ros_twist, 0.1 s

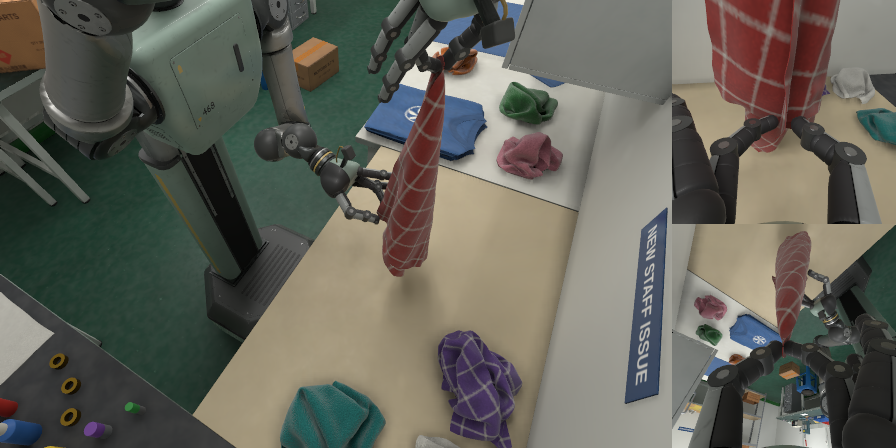R 587 -42 1349, -12 27 -96, -73 -68 -10, 0, tips 0 -9 143, 23 78 145, 0 6 144, -23 77 145. L 516 -30 990, 93 -21 -31, -22 -98 -1, 12, tips 0 17 145, 23 -99 132, 0 -14 147, -23 -101 131. Base. Camera 689 -464 1592, -32 49 -81, 87 49 -4

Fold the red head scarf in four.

right_twist: {linear: {x: 0.000, y: 0.000, z: 0.000}, angular: {x: 0.00, y: 0.00, z: 0.00}}
right_gripper: {position: 0.000}
right_thumb: {thumb_x: 0.000, thumb_y: 0.000, thumb_z: 0.000}
right_index: {index_x: 0.000, index_y: 0.000, index_z: 0.000}
right_middle: {middle_x: 0.000, middle_y: 0.000, middle_z: 0.000}
right_ring: {ring_x: 0.000, ring_y: 0.000, ring_z: 0.000}
left_twist: {linear: {x: -0.001, y: 0.003, z: 0.008}, angular: {x: 0.00, y: 0.00, z: 0.00}}
left_gripper: {position: 0.004}
left_thumb: {thumb_x: 0.000, thumb_y: -0.017, thumb_z: 0.003}
left_index: {index_x: 0.000, index_y: 0.000, index_z: 0.000}
left_middle: {middle_x: 0.000, middle_y: 0.000, middle_z: 0.000}
left_ring: {ring_x: 0.000, ring_y: 0.000, ring_z: 0.000}
cmd_vel: {linear: {x: 0.000, y: 0.000}, angular: {z: 0.00}}
